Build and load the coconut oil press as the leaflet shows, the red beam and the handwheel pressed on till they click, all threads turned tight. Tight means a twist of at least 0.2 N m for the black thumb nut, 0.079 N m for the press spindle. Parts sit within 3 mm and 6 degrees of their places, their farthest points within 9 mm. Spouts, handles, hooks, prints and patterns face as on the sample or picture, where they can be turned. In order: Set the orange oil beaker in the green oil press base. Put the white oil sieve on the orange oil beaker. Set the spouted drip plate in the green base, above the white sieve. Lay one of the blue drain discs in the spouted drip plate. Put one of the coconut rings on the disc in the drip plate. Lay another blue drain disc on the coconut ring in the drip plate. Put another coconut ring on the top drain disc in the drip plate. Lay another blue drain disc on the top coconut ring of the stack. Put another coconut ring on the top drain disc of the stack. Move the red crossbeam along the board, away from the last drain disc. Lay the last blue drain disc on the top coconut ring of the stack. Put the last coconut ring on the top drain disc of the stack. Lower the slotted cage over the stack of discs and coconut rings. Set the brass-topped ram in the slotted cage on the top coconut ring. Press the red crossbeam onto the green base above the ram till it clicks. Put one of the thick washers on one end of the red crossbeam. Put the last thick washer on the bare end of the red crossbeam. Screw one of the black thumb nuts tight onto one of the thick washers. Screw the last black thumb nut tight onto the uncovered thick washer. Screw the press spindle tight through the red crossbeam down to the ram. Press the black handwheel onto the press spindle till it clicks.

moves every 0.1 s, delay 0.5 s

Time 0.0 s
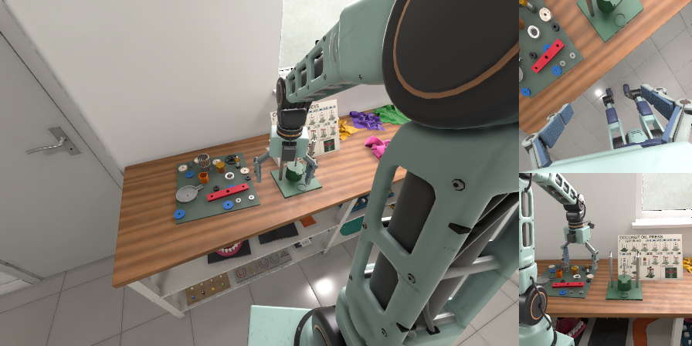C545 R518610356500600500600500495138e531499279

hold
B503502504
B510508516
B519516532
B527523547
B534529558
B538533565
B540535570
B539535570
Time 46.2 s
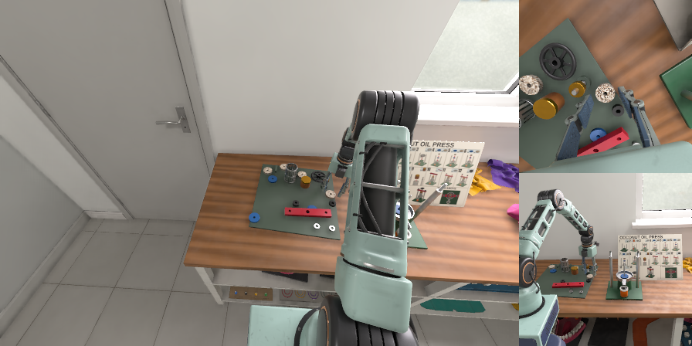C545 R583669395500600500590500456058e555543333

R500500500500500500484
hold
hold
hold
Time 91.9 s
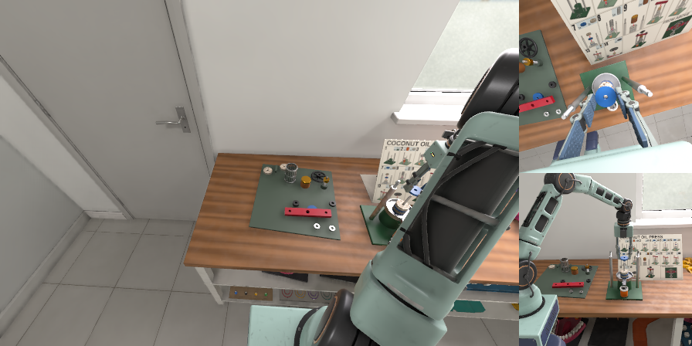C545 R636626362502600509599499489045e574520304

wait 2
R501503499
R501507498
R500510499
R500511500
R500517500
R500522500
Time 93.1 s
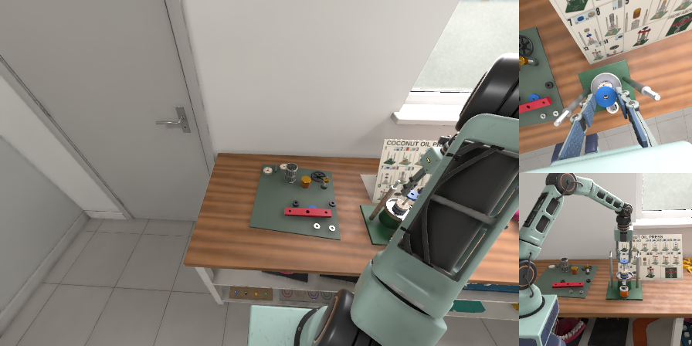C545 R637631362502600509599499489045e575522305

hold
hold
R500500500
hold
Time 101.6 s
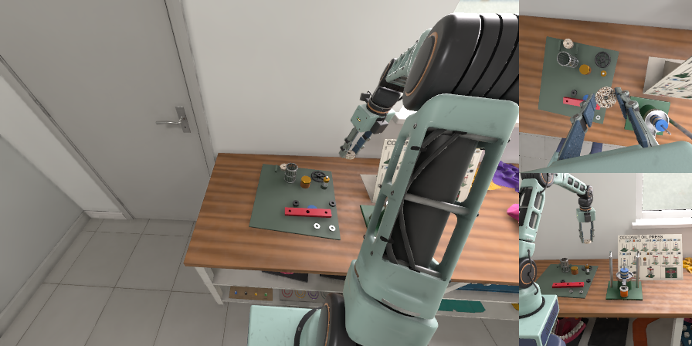C545 R589608391496598518597500524044e555512303

R552503469
R546512473
R538520477
R526527483
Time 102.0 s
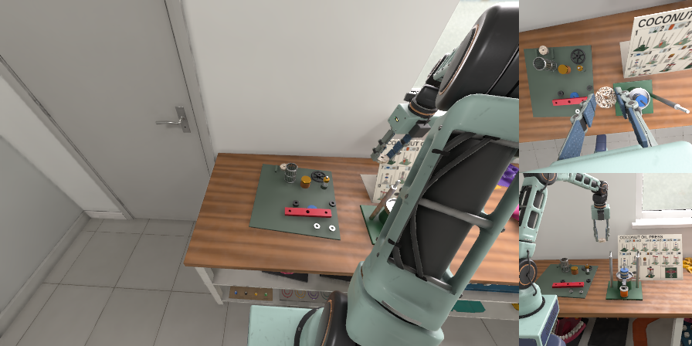C545 R612603378500598518600499503044e560511298

R516531488
R508534493
R503533496
R500524499
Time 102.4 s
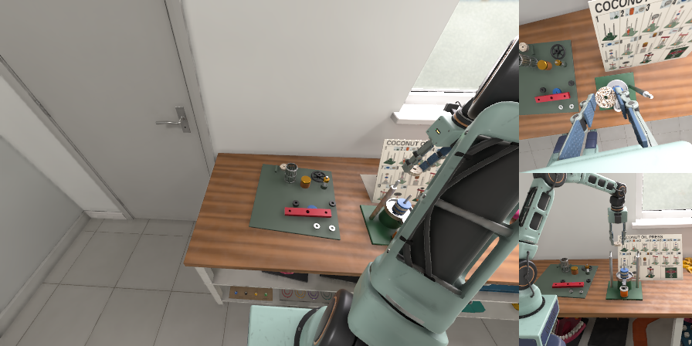C545 R632608366500598518600500502044e569514297

R499515500
R499507500
hold
hold
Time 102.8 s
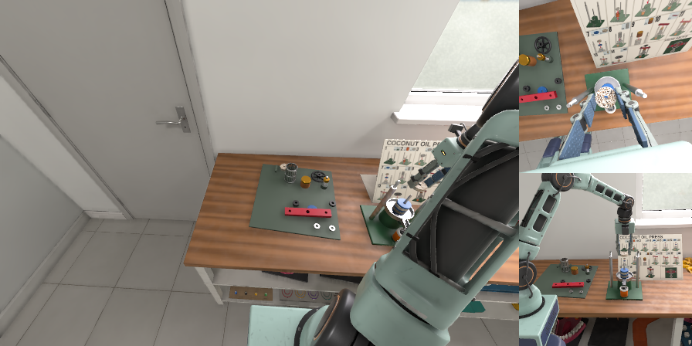C545 R637622362500598518600500503044e574517299

hold
hold
hold
hold
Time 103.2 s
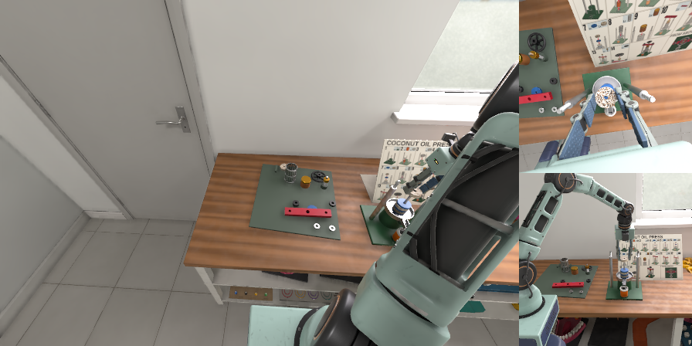C545 R636626362500598518600499503044e575518300

R500504500500501500500
R500507500
R499510500
R500510500
R500514500
R500519500
R500522500
R500521500
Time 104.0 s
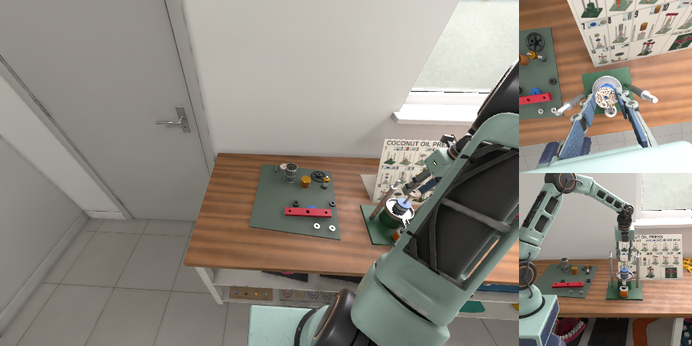C545 R636629362500598518600499502044e575519300

R500516500
R500510500
hold
R500501500
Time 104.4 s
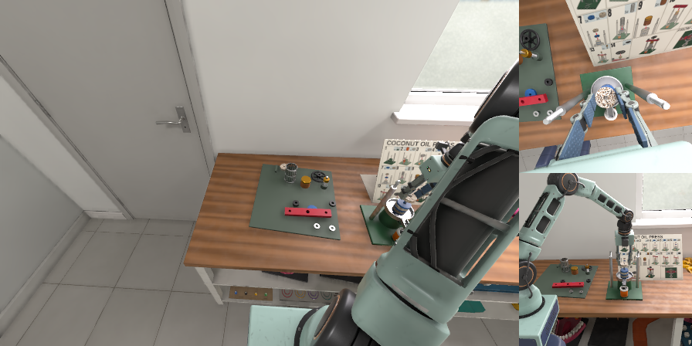C545 R636636362500598518600499502044e578522302

hold
hold
R500501500499500500510
hold
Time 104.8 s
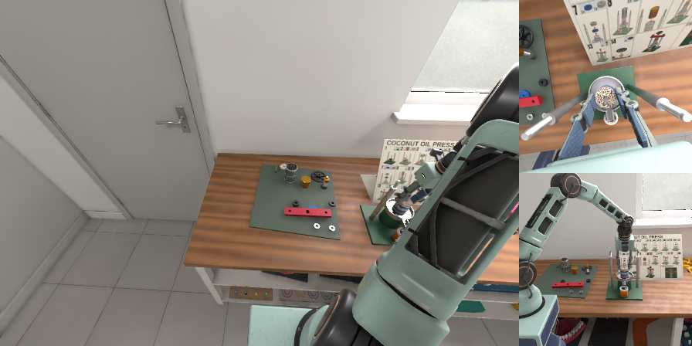C545 R636641362501598518600499502044e579523303

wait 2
R500497500
R500492500
R498489495
R495490486500499500500
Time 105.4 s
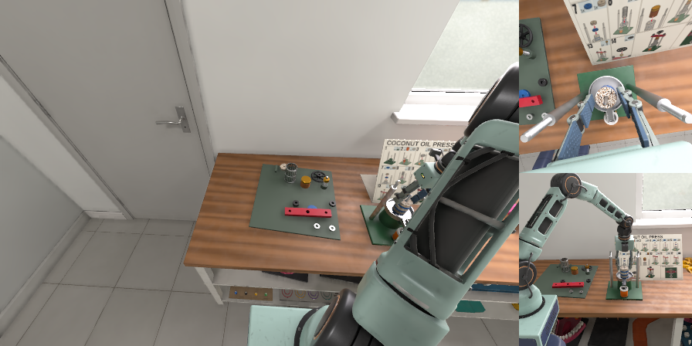C545 R636641362501599517600499502054e579524304

R489492475500495500500
R481493468499490500500
R471495468498484500500
R461498474497479500500
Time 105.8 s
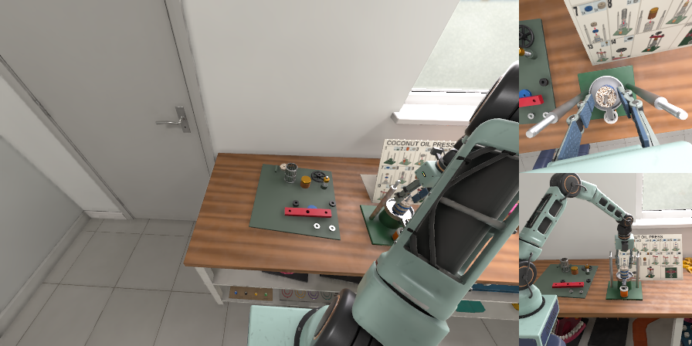C545 R636638361501599517600499502054e578522303

R453503484497475500492e480485491
R445508495496472499500e479489497
R440512504496471499500e481493502
R440514510496471499500
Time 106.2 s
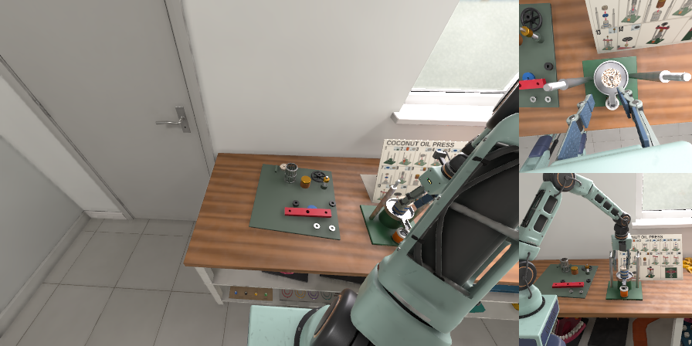C545 R628635349499599516599499516054e573514294

R442516515497470498500
R444517519497470498500
R445519522497471498500
R445520524498471498500
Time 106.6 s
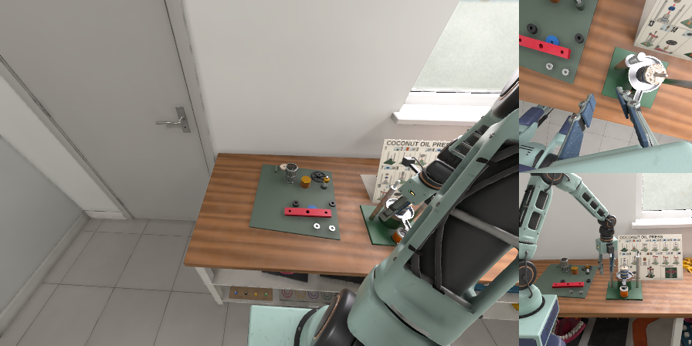C545 R606638346495599510585498553046e565509291

R447520525499472498500
R449521527499472497500
R455521525499477497500
R462520521500485499500
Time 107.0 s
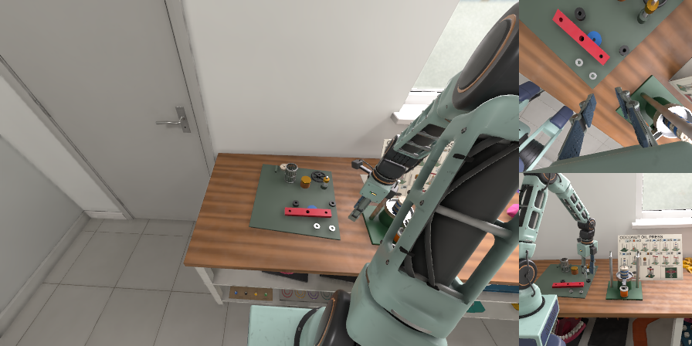C545 R580646354496600503553499585046e558510299

R474516516501492500500
R486512510501497500500
R494507504
R498503501
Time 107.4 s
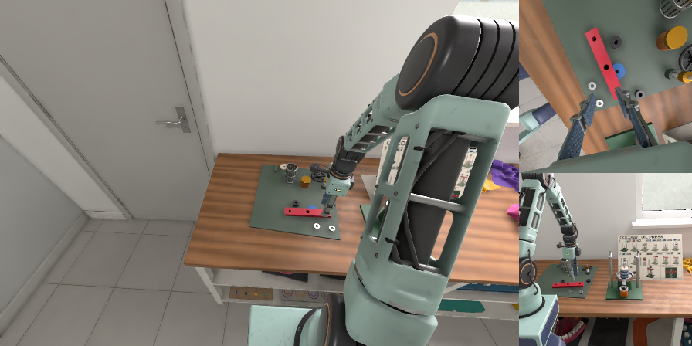C545 R559655365500600500515500599046e551516310

hold
hold
hold
hold
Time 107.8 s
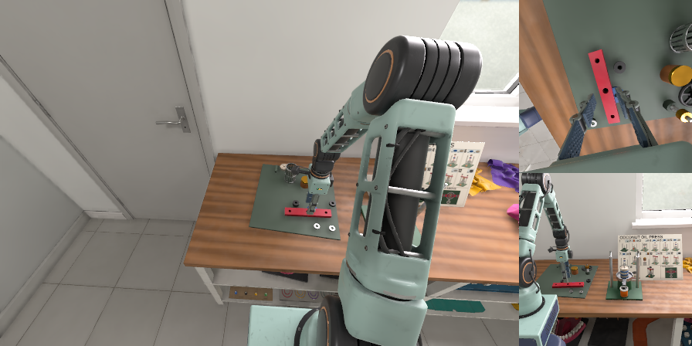C545 R551661370501600500508500600046e548520316

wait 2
R501506499
R502512499
R502517500
R501519500
R501517500
